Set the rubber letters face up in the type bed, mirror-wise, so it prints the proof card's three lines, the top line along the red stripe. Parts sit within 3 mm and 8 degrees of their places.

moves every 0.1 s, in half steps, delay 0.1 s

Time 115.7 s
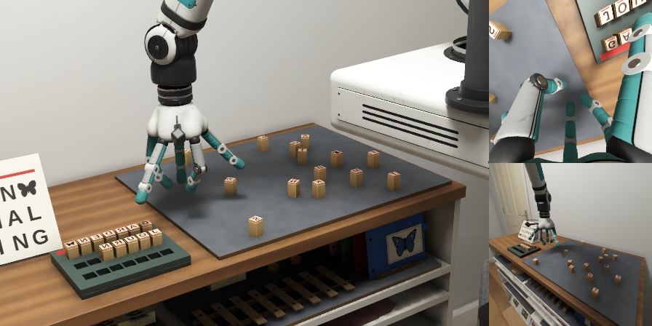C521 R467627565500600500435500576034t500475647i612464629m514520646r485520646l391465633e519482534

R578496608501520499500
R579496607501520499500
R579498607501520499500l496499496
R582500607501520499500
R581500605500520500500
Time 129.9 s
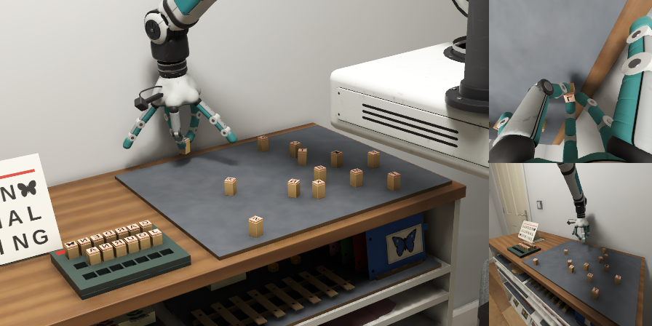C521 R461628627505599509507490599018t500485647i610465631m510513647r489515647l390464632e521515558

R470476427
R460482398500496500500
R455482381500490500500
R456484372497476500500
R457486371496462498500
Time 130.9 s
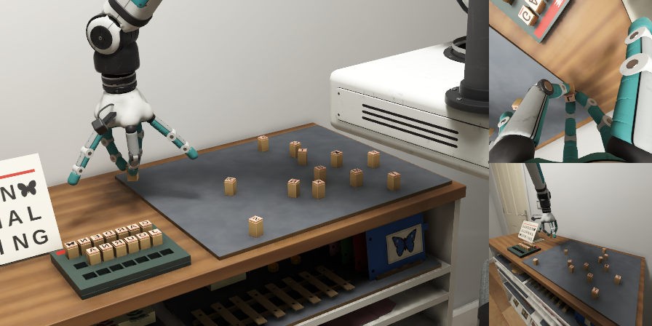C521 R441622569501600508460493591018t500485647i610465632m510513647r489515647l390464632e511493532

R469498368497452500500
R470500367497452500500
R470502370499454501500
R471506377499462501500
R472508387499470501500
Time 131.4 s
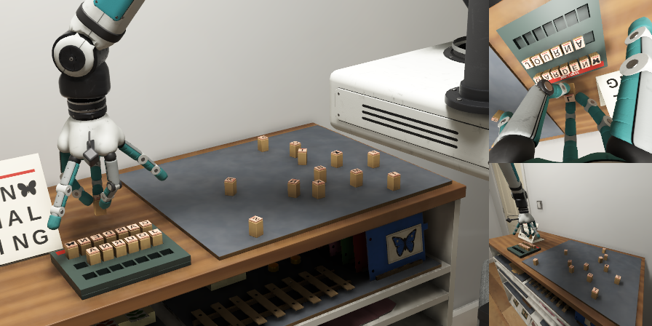C521 R431623531497600507423493564018t500485647i610465632m510513646r489515647l390464632e506489512

R475510408499482501500
R483512434
R490516466
R499520487
R503514497
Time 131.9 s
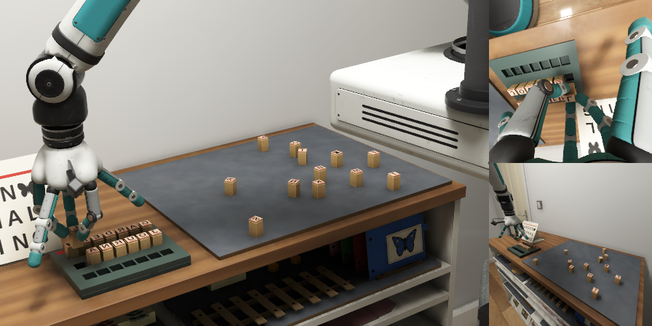C521 R427627516497600506418494557018t500485647i610465632m510513646r489515647l390464632e502494504

hold
hold
hold
R506510500500498500500
R507522499
R506524500
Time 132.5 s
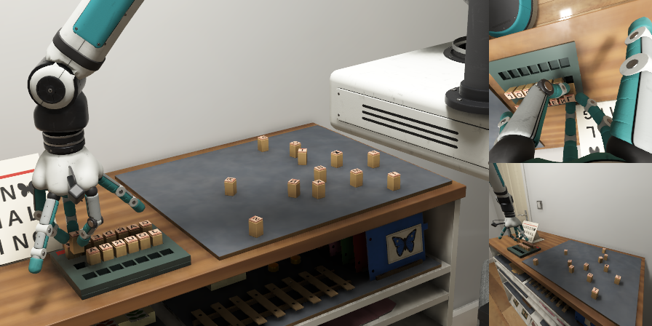C521 R427629515496600506418493557018t500485647i610465632m510513646r489515647l390464632e502494504

R503520500
R503518500
R504516499
R504514499
R501512499
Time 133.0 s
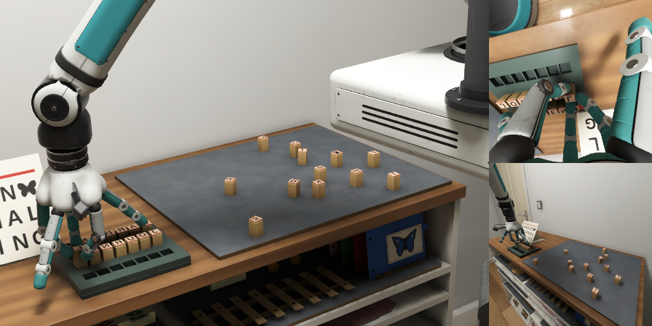C521 R428635515497600506418494557018t500485647i610465632m510513646r489515647l390464632e500498505

R501506499
hold
hold
hold
Rt500501500
Rt500499500m500501500r500501500
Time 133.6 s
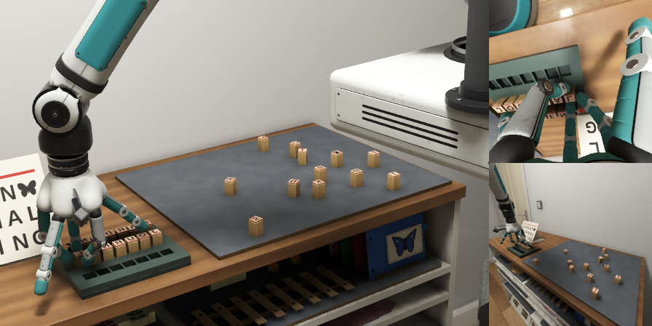C521 R427637515496600506418494557018t500485647i610465632m510513646r489515647l390464632e500500505

R503496500m501501500r499501500
Rt500499500
R503494500t500498500m501501500r499502500
R503492500t500497500m502503500r498503500
R503486500t500492500i501500499m504506500r496505500l499500499
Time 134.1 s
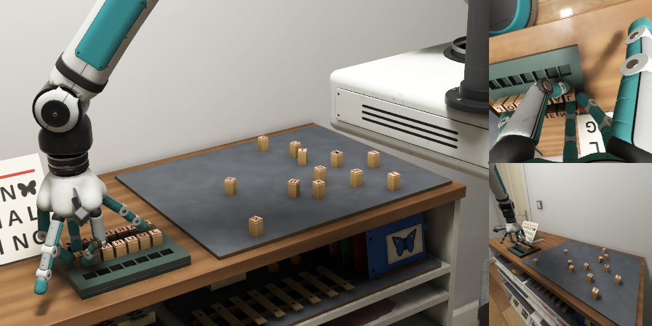C521 R427637515496600506418494557021t500483647i610465632m511515646r488516647l390464632e500499505

R504474499i502499498r497504500l498499498
R506464500i503499498r498502500
R522468515l498499498
R544478533500498500500
R570484555500494500500
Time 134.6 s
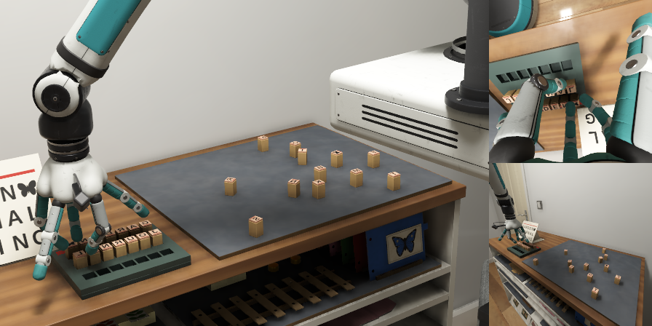C521 R430630518496600506418493557034t500475647i612464630m515520646r485520647l388463630e503492506

R588484572500490500500i502499498l499500499
R598486583500482497500
R603490588499476496500
R603492588499474496500i501500499
R601492589500472497500
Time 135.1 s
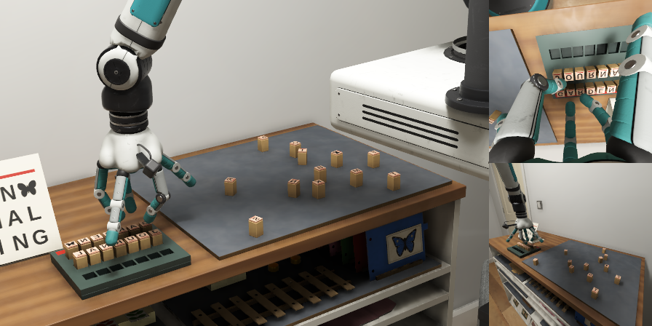C521 R451628536497600505411495546034t500475647i613463629m515520646r485520647l387463629e511482516

R601492589500472497500
R601494589500472497500
R600494590500472497500
R600494590500472497500
R600496590499472496500
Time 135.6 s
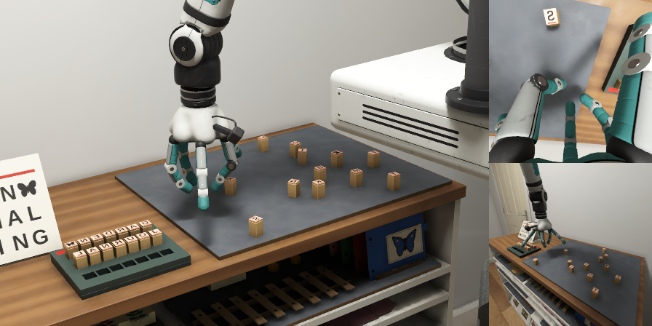C521 R480626563497600503402497519034t500475647i613463629m515520646r485520647l387463629e526475535

R600498590499470496500
R600498590499470499500
R601500589499472499500
R601500589500472497500
R603502588500472497500
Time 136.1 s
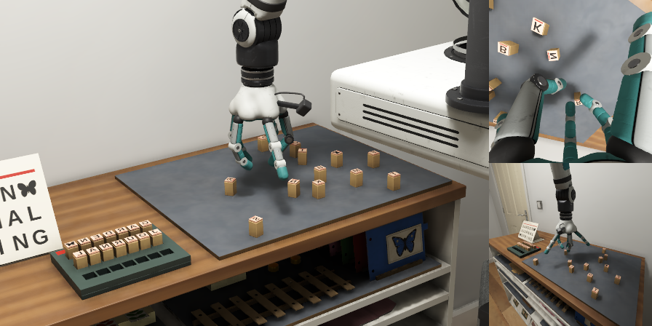C521 R503626585498600501400498495034t500475647i613463629m515520646r485520647l387463629e538474547

R603502588500474497500
R603502585500478497500
R599504578500484497500
R591506569500492500500
R573508555
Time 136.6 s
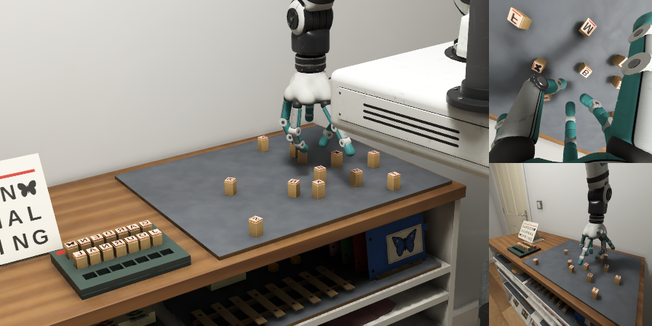C521 R530627608500600500404500473034t500475647i613463629m515520646r485520647l387463629e553478560

R554510540501500499500
R530514521
R511520506
R501514499
hold
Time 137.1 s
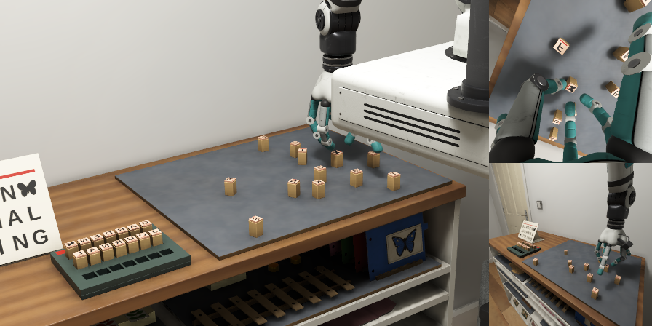C521 R542631618500600500404500472034t500475647i613463629m515520646r485520647l387463629e559482566

hold
hold
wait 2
R499498499
hold
hold
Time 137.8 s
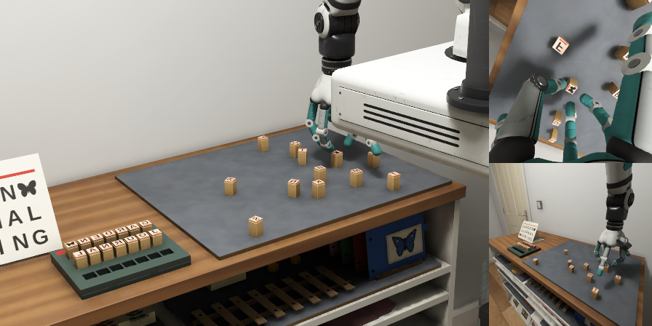C521 R541632618500600500404500472034t500475647i613463629m515520646r485520647l387463629e559483566

hold
R503512497500498500500t500504500m498498500r502498500
R503522497500496500500t500506500m498496500r503496500
R501524499m498496500
R500518500t500506500m497496500r503496500
R500512497t500506500m497496500r503496500
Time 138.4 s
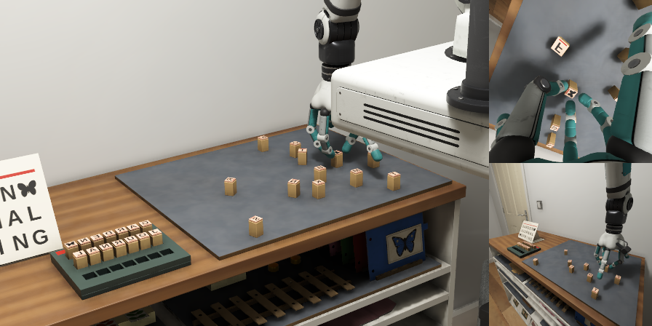C521 R541635618500600500404500471026t500480647i613463629m513517646r487517647l387463629e558485568

Rt500506500m497496500r503496500
R501498499t500506500m497496500r503496500
Rt500502499m499499499r501499499
Rt500502498i498500501l501500501
Ri498501502l502501502
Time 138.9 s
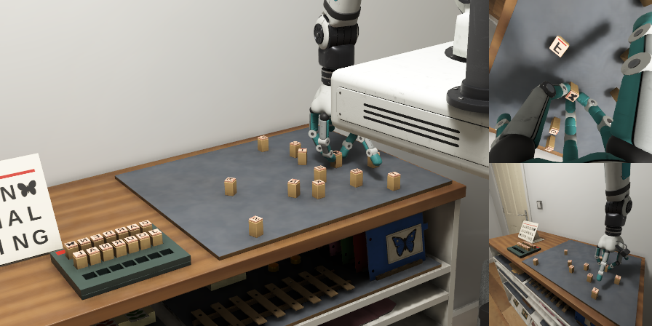C521 R541637618500600500404500471017t500485648i613463629m511515647r490514647l387463629e558486568

R501494499i498501502l503501503
R501476499i498501502
R500458497
R499452493
R491456484
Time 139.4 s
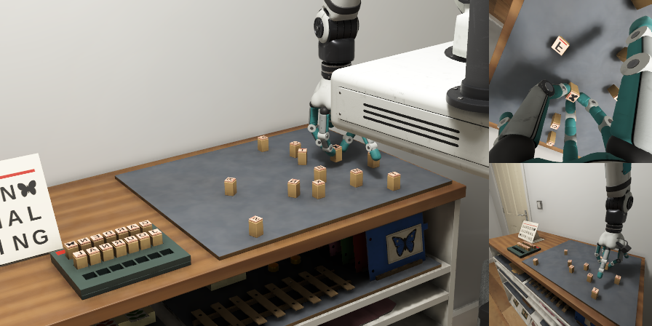C521 R541631617500600500404500471018t500486647i610465632m511515647r490514646l390464632e559481565

R471468459500506500500
R448478431500514500500
R427482409500532500500
R415482399500550500500
R411484394499560501500
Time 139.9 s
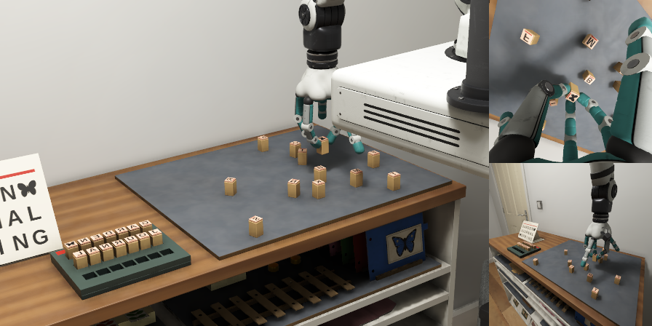C521 R529624601500600501401500488018t500486647i610465632m511515647r490514646l390464632e550473554

R409486396499566501500
R408488397499568501500
R405488397499568501500
R404490398499568501500
R404492401499568501500
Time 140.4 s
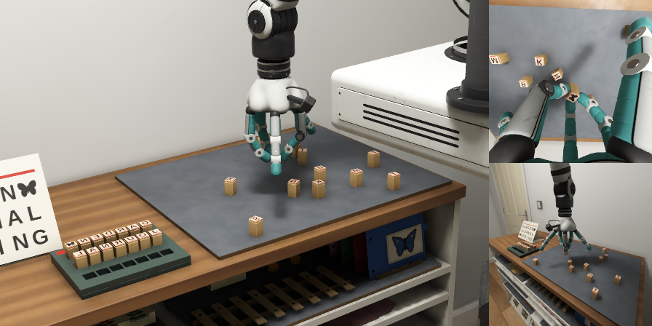C521 R504621573501600501412500547018t500486647i610465632m511515647r490514646l390464632e537468538

R404496401499568501500
R405500400499568501500
R408502397499568501500
R408504397500568503500
R415508399500560503500
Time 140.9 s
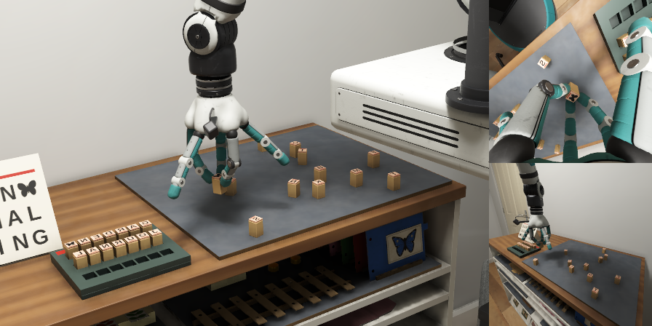C521 R479621546501600501457500590018t500486647i610465632m511515647r490514646l390464632e523471522

R423510405499548501500
R440512422499530501500
R456514443499514501500
R479520468
R493520487
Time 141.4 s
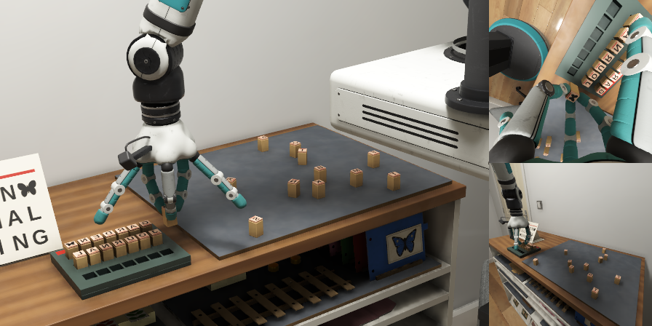C521 R462625525501600501486500599018t500486647i610465632m511515647r490514646l390464632e515477512

R501514499
hold
hold
hold
hold
hold
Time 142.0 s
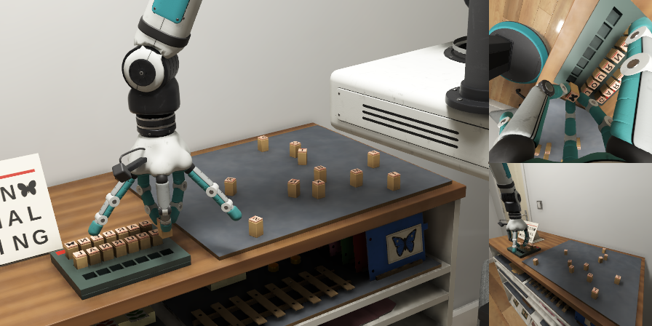C521 R461628525500600500486500599018t500486647i610465632m511515647r490514646l390464632e514478512

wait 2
R503510500499494501500
R501522499499490501500
R501528499501492501500
R501524499501496501500
R504520499
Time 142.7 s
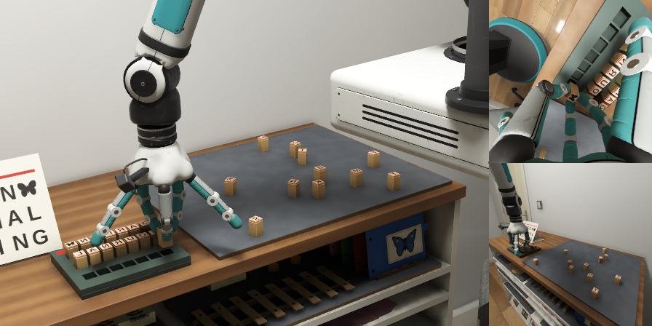C521 R461632524500600500481500598018t500486647i610465632m511515647r490514646l390464632e512481513

R503516500
R503514500
R503514500
hold
R503502500
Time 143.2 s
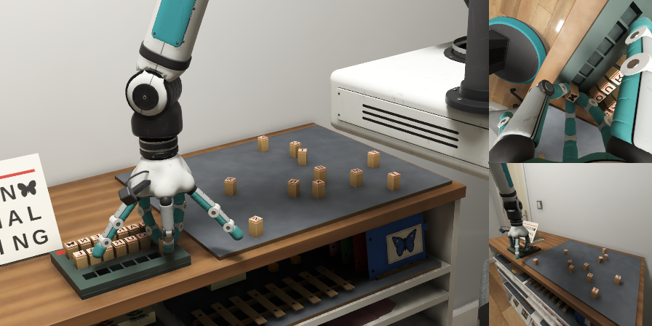C521 R461637524499600500481500598017t500485647i610465632m511514646r490514646l390464632e509484513

hold
hold
hold
hold
hold
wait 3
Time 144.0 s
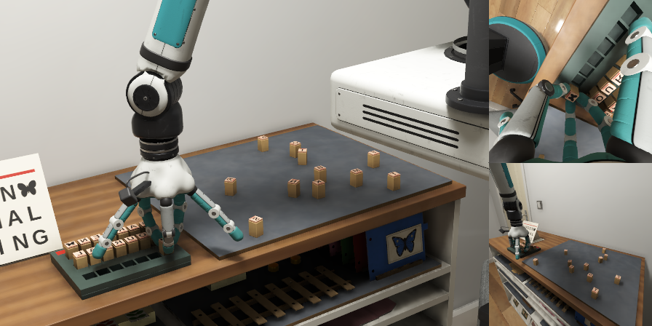C521 R461637524499600500481500598017t500485647i610465632m511514646r490514646l390464632e509484513

hold
hold
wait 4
Rt500501500
Rt500499500
R501498499m500501500r500501500
